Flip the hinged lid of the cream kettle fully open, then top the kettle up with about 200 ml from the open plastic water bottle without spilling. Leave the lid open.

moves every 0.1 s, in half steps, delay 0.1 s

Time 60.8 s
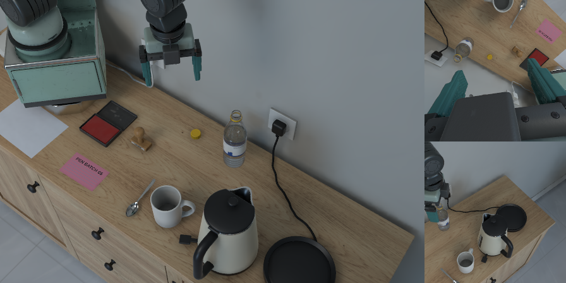C554 R476719449500600500401500485094e415657502

hold
R503508490500498500500
R509522477498496499500
R516538458496488495500
R525550440492474490500
R527558428488464486500
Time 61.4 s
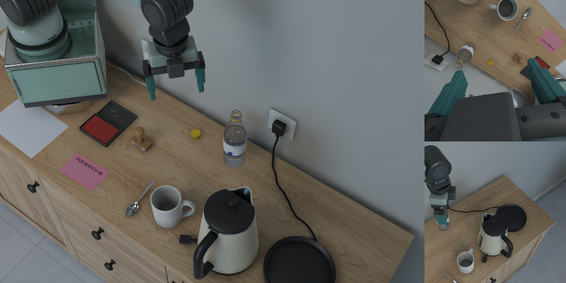C554 R480727440504600497403503475094e418661496

R529560422486462484500
R529562422486460484500
R529562422484458483500
R530562424484458483500
R530564427484458483500
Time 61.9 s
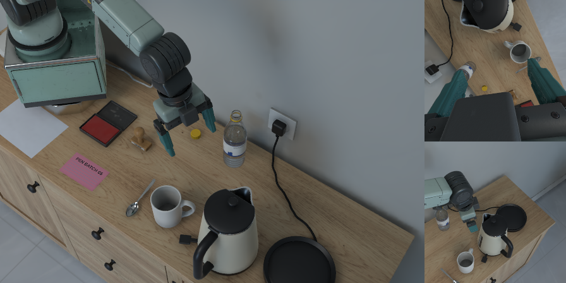C554 R488744418521597489421510439094e419671482

R533564438484460483500
R536566445483460485500
R537556459487470487500
R531548476492484493500
R522530490498494496500
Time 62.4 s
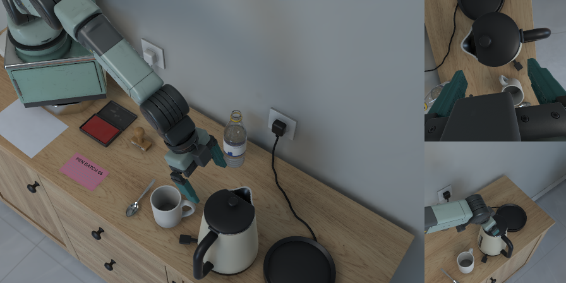C554 R496759406535593486443510418094e420683471

hold
R500502500
hold
R500500500500500500493
R505504499498500499500
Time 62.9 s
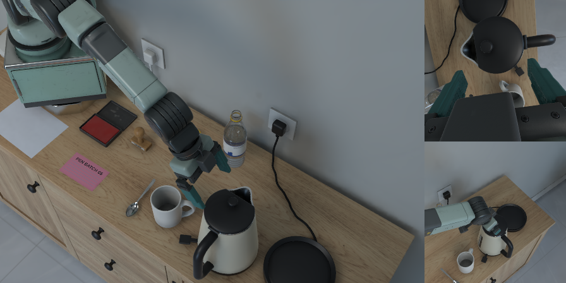C554 R498761405537592486445510417094e421686470

R514510499496500495500
R522514499493500489493
R525516497490502482500
R525514494486502477493
R522512495482502475500
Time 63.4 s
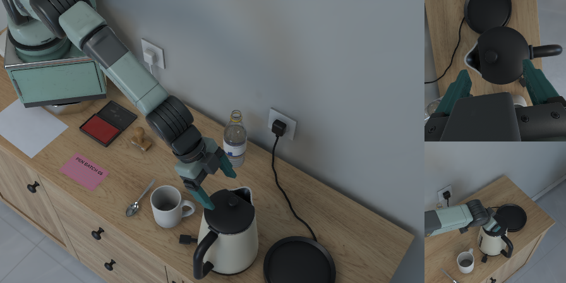C554 R503765404547585478445510417073e420686469

R522512495482502472493
R520514494483500471500
R519516493483500474493
R519524493486502480500
R520526494491502488493
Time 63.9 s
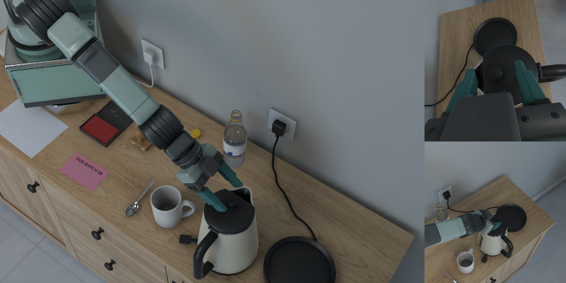C554 R509770402565567465446509416059e414688464

R515528495497500493500
R509520496499500497493
hold
hold
R500500500500500500493
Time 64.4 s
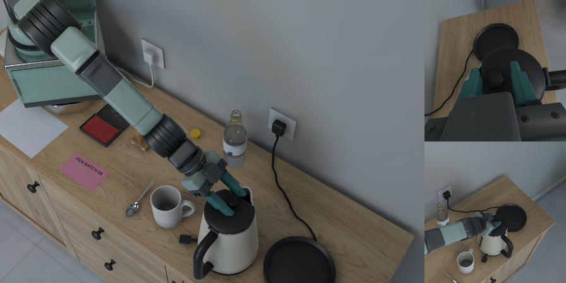C554 R511774402567565464446509416045e414693462

hold
R500500500500500500493
hold
R500500500500500500493
hold
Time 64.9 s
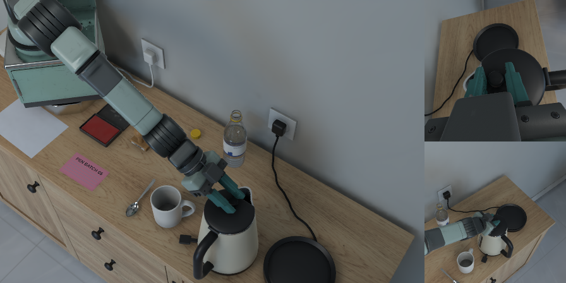C554 R511774402567565464446509416025e414693462

R500502500502500501493
hold
R500502500500500500493
R500500500500500500504
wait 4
R498494499509500494500
